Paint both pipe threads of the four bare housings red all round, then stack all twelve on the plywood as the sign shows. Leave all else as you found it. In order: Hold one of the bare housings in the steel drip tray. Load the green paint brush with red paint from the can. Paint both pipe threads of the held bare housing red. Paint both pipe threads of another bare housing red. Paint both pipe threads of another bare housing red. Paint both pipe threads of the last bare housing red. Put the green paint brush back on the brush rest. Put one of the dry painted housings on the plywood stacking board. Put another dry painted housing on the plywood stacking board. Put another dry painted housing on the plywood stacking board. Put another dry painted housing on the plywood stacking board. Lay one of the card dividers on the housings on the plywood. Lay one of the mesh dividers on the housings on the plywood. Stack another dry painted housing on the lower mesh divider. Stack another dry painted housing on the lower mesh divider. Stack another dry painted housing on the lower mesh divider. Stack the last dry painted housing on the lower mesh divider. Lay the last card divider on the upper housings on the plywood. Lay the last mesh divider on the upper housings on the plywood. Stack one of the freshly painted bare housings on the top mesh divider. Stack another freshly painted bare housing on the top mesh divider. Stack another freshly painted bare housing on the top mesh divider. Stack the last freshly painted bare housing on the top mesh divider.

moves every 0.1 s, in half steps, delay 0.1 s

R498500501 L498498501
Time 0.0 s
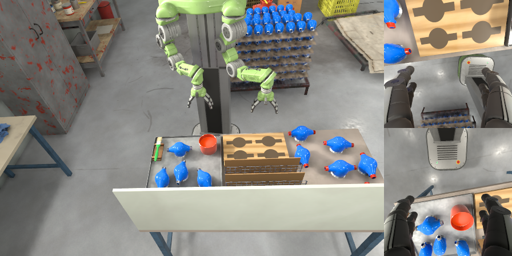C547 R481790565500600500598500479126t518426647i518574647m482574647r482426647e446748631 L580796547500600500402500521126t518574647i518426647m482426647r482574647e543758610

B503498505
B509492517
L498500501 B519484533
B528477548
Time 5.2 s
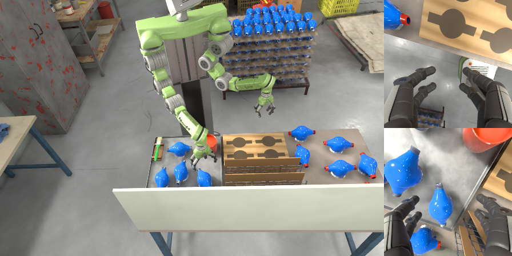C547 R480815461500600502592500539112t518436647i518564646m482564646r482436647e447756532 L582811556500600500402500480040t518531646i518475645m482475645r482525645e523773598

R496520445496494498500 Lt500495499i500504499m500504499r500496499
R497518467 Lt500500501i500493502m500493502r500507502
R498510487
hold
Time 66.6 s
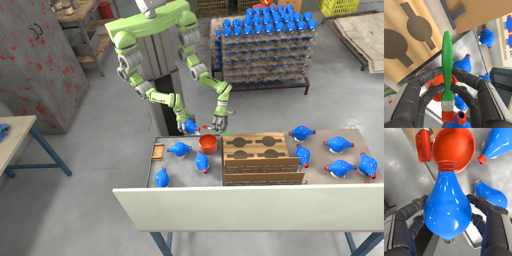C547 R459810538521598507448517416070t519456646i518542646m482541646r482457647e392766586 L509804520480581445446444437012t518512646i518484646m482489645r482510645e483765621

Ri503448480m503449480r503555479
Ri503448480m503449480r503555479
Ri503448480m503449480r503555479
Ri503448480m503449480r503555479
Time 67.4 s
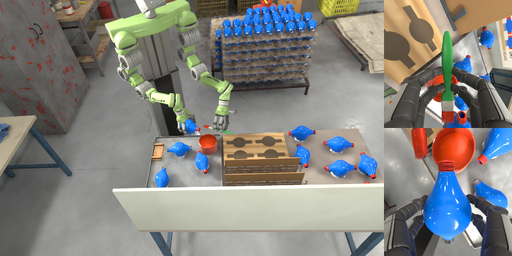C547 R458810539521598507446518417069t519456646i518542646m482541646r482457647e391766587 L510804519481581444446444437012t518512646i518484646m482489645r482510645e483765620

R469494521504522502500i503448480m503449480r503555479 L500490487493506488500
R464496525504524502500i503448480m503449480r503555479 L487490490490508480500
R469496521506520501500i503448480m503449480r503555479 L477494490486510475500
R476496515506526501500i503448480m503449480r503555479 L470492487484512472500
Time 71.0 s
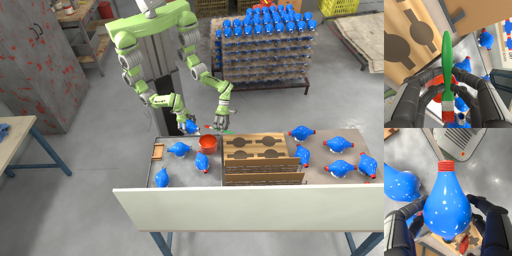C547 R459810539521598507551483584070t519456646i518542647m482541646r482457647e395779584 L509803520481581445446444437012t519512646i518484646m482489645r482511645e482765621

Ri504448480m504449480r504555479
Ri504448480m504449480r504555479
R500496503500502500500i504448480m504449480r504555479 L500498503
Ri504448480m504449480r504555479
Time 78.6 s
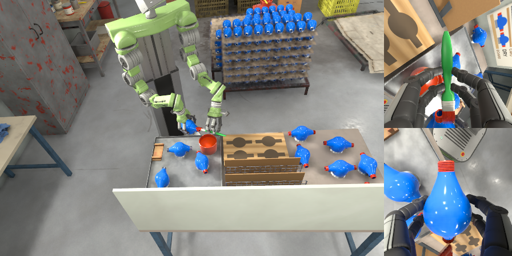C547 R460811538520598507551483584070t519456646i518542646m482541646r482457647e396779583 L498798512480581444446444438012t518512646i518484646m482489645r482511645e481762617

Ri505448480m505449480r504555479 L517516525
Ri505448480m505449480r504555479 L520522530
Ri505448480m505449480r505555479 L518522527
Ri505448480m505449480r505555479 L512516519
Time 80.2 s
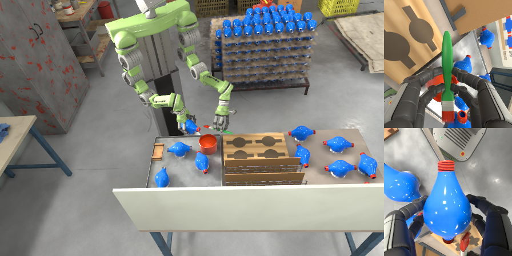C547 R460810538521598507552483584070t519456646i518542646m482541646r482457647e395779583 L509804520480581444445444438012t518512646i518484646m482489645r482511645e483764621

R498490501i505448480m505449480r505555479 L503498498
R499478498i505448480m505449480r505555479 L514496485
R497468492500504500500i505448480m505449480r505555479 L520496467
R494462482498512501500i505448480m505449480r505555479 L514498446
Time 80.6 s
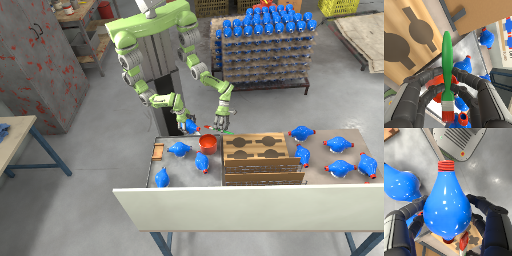C547 R459807538521598507552483583070t519456646i518542646m482541646r482457647e396778582 L512804517480581444445444438012t518512646i518484646m482489645r482511645e485763617

R493460470498520504500i505448480m505449480r505555479 L504502436
R489464456499528506500i505448480m505449480r505555479 L499502443500498500500
R486470442499532506500i505448480m505449480r505555479 L498500461
R482478433499536506500i505448480m505449480r505555479 L497498482
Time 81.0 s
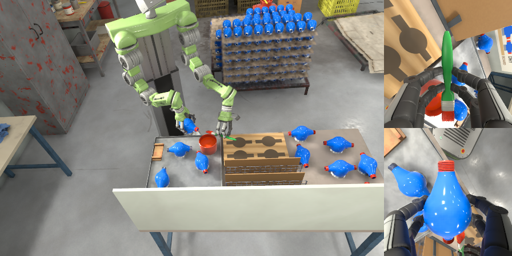C547 R457801528518598503567485572070t519456646i518542647m482541646r482457647e399773578 L512805505480581445446444437012t518512646i518484646m482489645r482511645e489761608

R482486431498536507500i505448480m505449480r505555479 L496496498499500498500
R481494429498536507500i505448480m505449480r505555479
R483500428500536507500i505448480m505449480r505555479
R482504426500538507500i505448480m505449480r505555479
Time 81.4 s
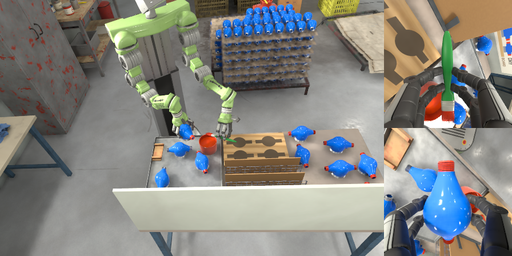C547 R454800515514599499583489555070t519456646i518542646m482541646r482457647e403771569 L512805505481581445446444437012t518512646i518484646m482489645r482511645e489761608

R483510425500538507500i505448480m505449480r505555479
R483514425499536506500i505448480m505449480r505555479
R482518426499536506500i505448480m505449480r505555479
R483520428500538507500i505448480m505449480r505555479
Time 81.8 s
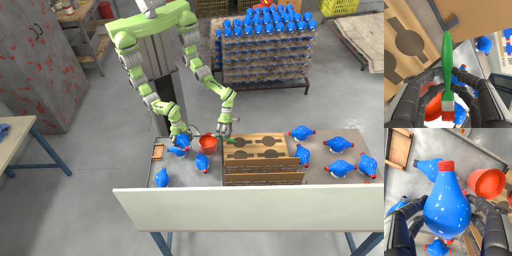C547 R451804499509600497595493531070t519456646i518542646m482541646r482457647e407771559 L512805504481581445446444437012t518512646i518484646m482489645r482511645e488761608

R483526428502538506500i505448480m505449480r505555479
R483530428501536504500i505448480m505449480r505555479 L500498503
R482538431501536504500i505448480m505449480r505555479
R486544435502536506500i505448480m505449480r505555479
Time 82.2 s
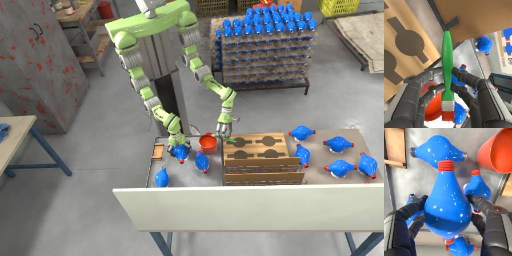C547 R447812481503600498600497501070t519456646i518542646m482541646r482457647e409770548 L512805504481581445446444437012t518512646i518484646m482489645r482511645e488761608

R488550444502532503500i505448480m505449480r505555479
R491546459501526502500i505448480m505449480r505555479
R493542475500518503500i505448480m505449480r505555479
R496534488498508501500i505448480m505449480r505555479
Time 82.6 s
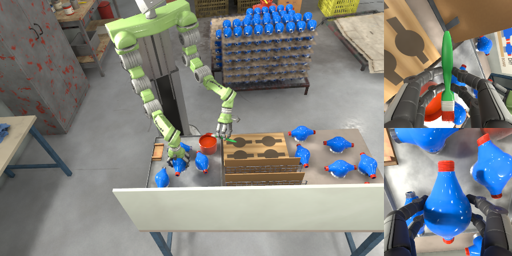C547 R445822472500600501598500482070t519456646i518542646m482541646r482457647e411767541 L512805504481581445446444437012t518512646i518484646m482489645r482511645e488761608

R498526497i505448480m505449480r505555479
R501510502499500498500i505448480m505449480r505555479
Ri505448480m505449480r505555479
Ri505448480m505449480r505555479
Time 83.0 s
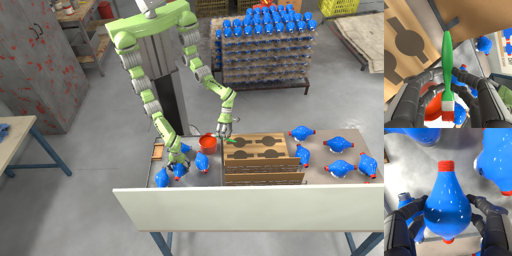C547 R444827470499600500598501480070t519456646i518542646m482541646r482457647e411767540 L512805504481581445446444437012t518512646i518484646m482489645r482511645e488761608

Ri505448480m505449480r505555479
Ri505448480m505449480r505555479
Ri505448480m505449480r505555479e500472500
Ri505448480m505449480r505555479e500472500
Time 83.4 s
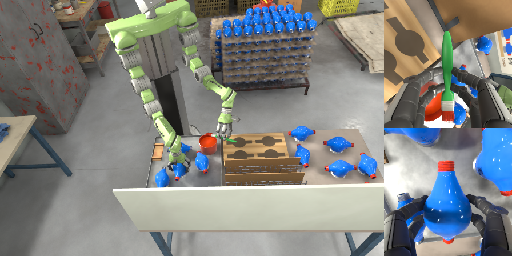C547 R444827470500600500598501480070t519456646i518542646m482541646r482457647e411767540 L512805504481581445446444437012t518512646i518484646m482489645r482511645e488761608

Ri505448480m505449480r505555479
Ri505448480m505449480r505555479e500472500
R500492503i505448480m505449480r505555479
Ri505448480m505449480r505555479e500472500
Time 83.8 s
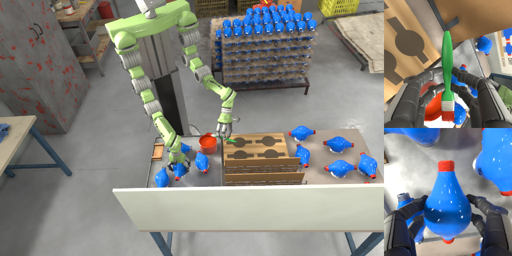C547 R444827470500600500598501480070t519456646i518542646m482541646r482457647e411767540 L512805504481581445446444437012t518512646i518484646m482489645r482511645e488761608

Ri505448480m505449480r505555479e500472500
Ri505448480m505449480r505555479e500472500
Ri505448480m505449480r505555479
Ri505448480m505449480r505555479
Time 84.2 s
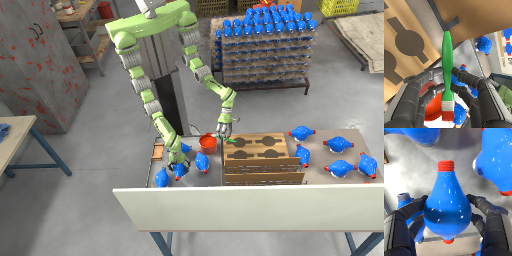C547 R444827470500600500598501480070t519456646i518542646m482541646r482457647e411767540 L512805504481581445446444437012t518512646i518484646m482489645r482511645e488761608

Ri505448480m505449480r505555479
R498504504i505448480m505449480r505555479
R497518502497500500500i505448480m505449480r505555479
R498532501t498535492i505448480m505449480r505555479
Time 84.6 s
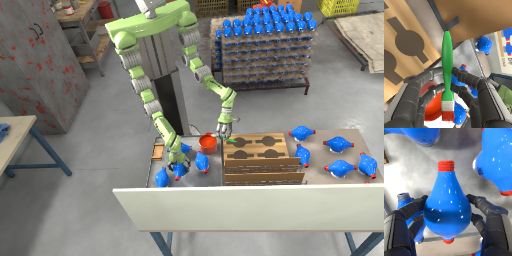C547 R444829471500600500598500480070t519456646i518542646m482541646r482457647e410768541 L512805504481581445446444437012t518512646i518484646m482489645r482511645e488761608

R500538503499502498500i505448480m505449480r505555479
R500532503i505448480m505449480r505555479
R498522504i505448480m505449480r505555479
R498506501i505448480m505449480r505554479
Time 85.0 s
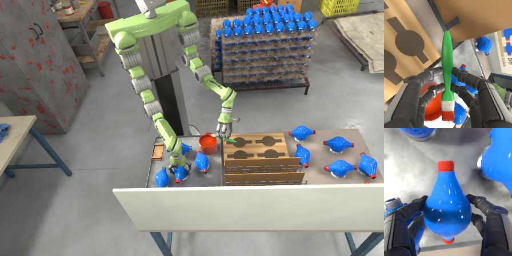C547 R444837470500600500598500479070t518456646i518542647m482542646r482457647e410768541 L512805504481581445446444437012t518512646i518484646m482489645r482511645e488761608

R500498503i505448480m505449480r505554479
Ri505448480m505449480r505555479
Ri505448480m505449480r505555479
R500498503t500530494i503455485m503455485r503548484
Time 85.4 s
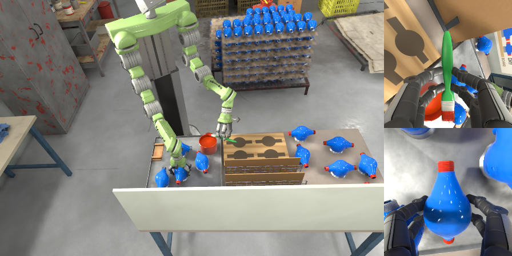C547 R444837471500600499598500479070t518456646i518542646m482542646r482457647e410768541 L512805504481581445446444437012t518512646i518484646m482489645r482511645e488761608

R498496501t499513499i502480497m502480497r502522497
Rt500499500i500500501m500500501r500500501
R498490504i500501500m500501500r500499500
R498482504t500498500i500501500m500501500r500499500
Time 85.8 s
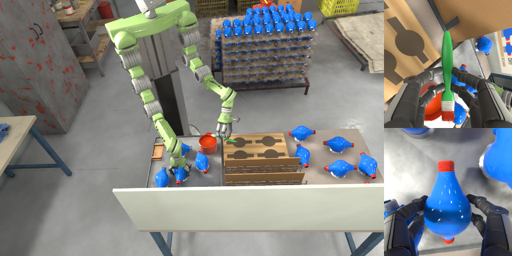C547 R444837470500600499598500479073t518455646i518544647m482543647r482455647e410768541 L512805504481581445446444437012t518512646i518484646m482489645r482511645e488761608

R498474504t500498500i500501500m500501500r500499500
R499468506498498501500t500496500i500504500m500504500r500497500
R498464511500492500500t500491500i500511500m500511500r500490500
R498460514500484500500t500487500i500515500m500515500r500485500
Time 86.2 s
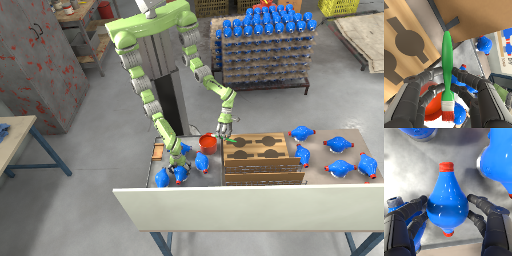C547 R444831471500600499598499481083t518450647i518549647m482548647r482451647e410769542 L512805504481581445446444437012t518512646i518484646m482489645r482511645e489761608

R497458520500476500500t500486500i500515499m500516499r500485499
R498456527501468502500t500491500
R497456530501464502500m500505500
R497458532500462500500i500502500m500502500
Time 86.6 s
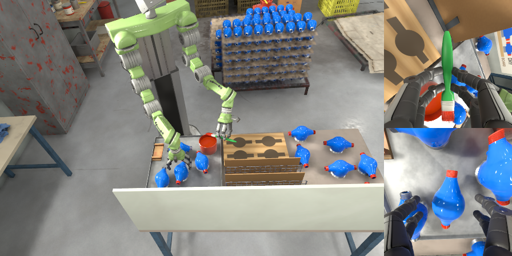C547 R444822476500600498600500503111t518436647i518563646m482564646r482437646e409770545 L512805504481581445446444437012t518512646i518484646m482489645r482511645e489761608

R497464535502462499500
R495468536503462500500
R495472534501462502500
R497474535501462502500
